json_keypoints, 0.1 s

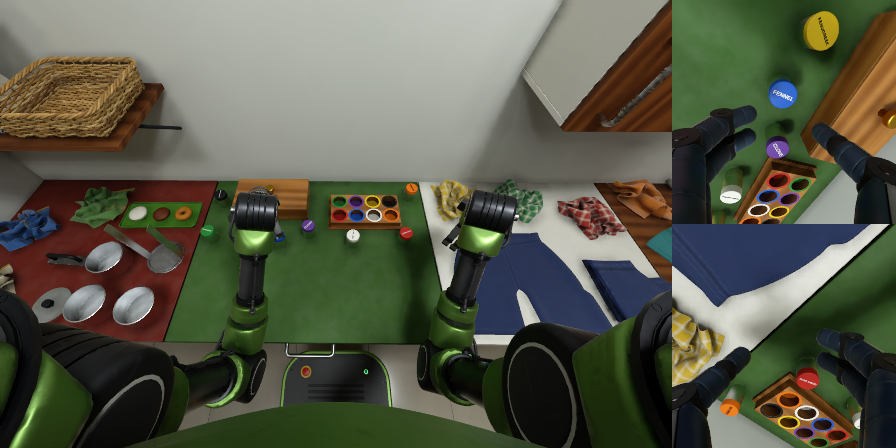R 460 -339 952, 10 0 -99, -76 64 -8, 59, tips 0 -39 146, 12 37 147, -12 37 147. L 496 183 950, 19 0 -98, 92 36 18, 50, tips 0 34 146, 12 -32 147, -12 -33 147. Base. Head 0 57. Camera 102 0 1565, 54 0 -84, 0 -100 0
{"right": {"points": [448.1, -338.7, 1071.6, 490.6, -364.0, 955.3, 430.2, -313.4, 949.1], "thumb": [0.0, -39.0, 146.0], "index": [11.5, 37.2, 146.7], "middle": [-11.5, 37.0, 146.8]}, "left": {"points": [473.8, 182.6, 1067.5, 528.1, 195.4, 955.7, 464.5, 170.2, 943.6], "thumb": [0.0, 34.2, 145.9], "index": [11.5, -32.3, 146.7], "middle": [-11.5, -32.6, 146.6]}, "base": [0.0, 0.0, 0.000], "head": [0.001, 1.002]}

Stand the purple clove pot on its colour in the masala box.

{"right": {"points": [448.3, -338.9, 1071.5, 491.0, -364.4, 955.2, 430.2, -313.4, 949.0], "thumb": [0.0, -38.8, 146.0], "index": [11.5, 36.8, 146.4], "middle": [-11.5, 37.1, 146.8]}, "left": {"points": [494.8, 156.3, 1062.8, 544.5, 177.9, 948.7, 477.2, 137.4, 939.1], "thumb": [0.0, 38.8, 145.8], "index": [11.5, -37.3, 146.6], "middle": [-11.5, -37.6, 146.5]}}
